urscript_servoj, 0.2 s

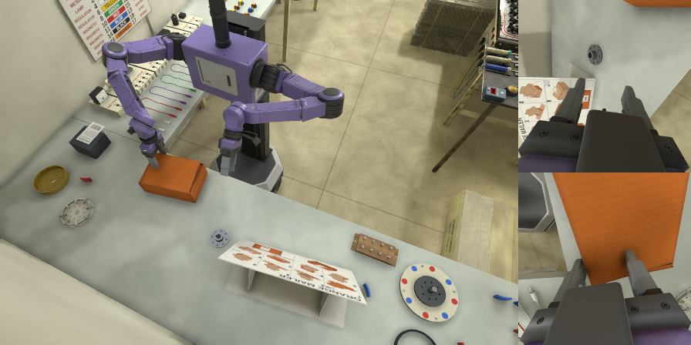R joints 113 22 67 89 -46 -88 -18, 537 -57 103, 8 2 -100, 97 24 8, 62. L joints 134 73 57 136 -89 -90 13, 491 266 181, 66 12 -74, -73 -14 -67, 57. Torso joints 712. Base. Camera 930 672 1105, -45 -27 -85, -47 88 -3
servoj([1.9664, 0.3888, 1.1646, 1.5492, -0.7997, -1.5354, -0.3079]) # right
rq_move(87) # right
servoj([2.3314, 1.2683, 0.9957, 2.3795, -1.5595, -1.5622, 0.2280]) # left
rq_move(100) # left
set_torso([0.712])
set_base([0.000, 0.000, 0.0000])

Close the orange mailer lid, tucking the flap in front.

servoj([1.9449, 0.3464, 1.1595, 1.4645, -0.7013, -1.6118, -0.3339]) # right
